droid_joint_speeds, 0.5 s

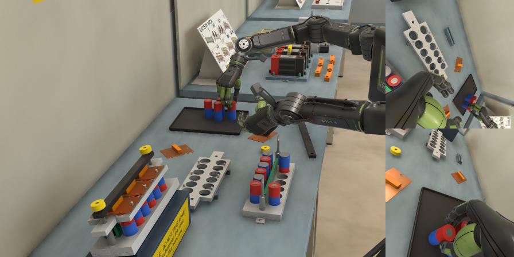R joints 73 81 -84 75 122 -57 -59, 465 -502 70, 0 0 -100, 76 65 0, 27, tips 14 26 125, 24 67 126, 6 67 126, -10 40 66, -22 39 60. L joints 95 43 -101 97 130 -26 92, 528 -5 245, -12 -99 0, -61 7 79, 46, tips 15 -16 124, 23 -77 125, 6 -77 125, -10 -41 65, -21 -39 59. Torso joints 429. Base. Camera 922 1377 822, -15 -90 -40, -98 18 -4

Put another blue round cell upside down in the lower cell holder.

[0.00, 0.00, 0.00, 0.01, -0.01, 0.00, 0.01, 0.91, 0.004, 0.061, -0.024, -0.004, -0.036, -0.011, -0.001, -0.035, -0.014, 0.000, 0.000, -0.009, 0.003, 0.002, -0.009, 0.00, 0.00, 0.00, 0.00, 0.00, 0.00, -0.01, 0.52, 0.000, 0.000, 0.000, 0.000, 0.000, 0.000, 0.000, 0.000, 0.000, 0.000, 0.000, 0.000, 0.000, 0.000, 0.000, 0.000, 0.000, 0.000, 0.000]
